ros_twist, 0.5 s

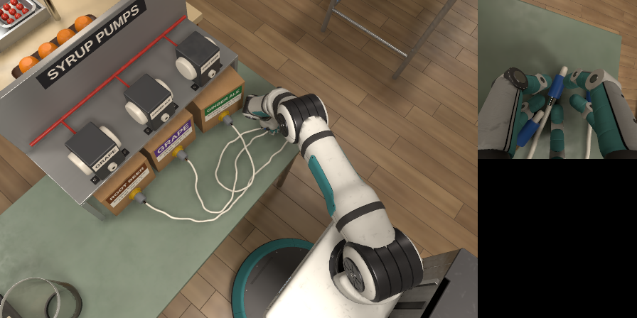R 517 -418 26, -23 -51 -83, -76 62 -17, 35, tips 0 -25 147, 24 -8 146, 15 20 147, -15 20 147, -24 -8 147. Base. Camera 245 256 1321, 21 -31 -93, -77 -64 4

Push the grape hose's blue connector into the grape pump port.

twist: {linear: {x: -0.006, y: -0.008, z: -0.027}, angular: {x: 0.00, y: 0.00, z: 0.00}}
gripper: {position: 0.013}
thumb: {thumb_x: 0.000, thumb_y: 0.024, thumb_z: 0.001}
index: {index_x: -0.022, index_y: 0.007, index_z: 0.000}
middle: {middle_x: -0.013, middle_y: -0.020, middle_z: 0.000}
ring: {ring_x: 0.015, ring_y: -0.021, ring_z: 0.001}
little: {little_x: 0.022, little_y: 0.007, little_z: 0.000}
cmd_vel: {linear: {x: 0.000, y: 0.000}, angular: {z: 0.000}}
